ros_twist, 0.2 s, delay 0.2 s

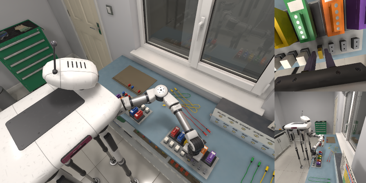R 424 -520 42, 0 1 -100, -1 -100 -1, 26. Base. Camera 6 -587 1127, 43 51 -75, 67 -73 -10

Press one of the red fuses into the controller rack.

twist: {linear: {x: 0.002, y: 0.000, z: 0.063}, angular: {x: 0.00, y: 0.00, z: 0.00}}
gripper: {position: 0.026}
cmd_vel: {linear: {x: 0.000, y: 0.000}, angular: {z: 0.00}}
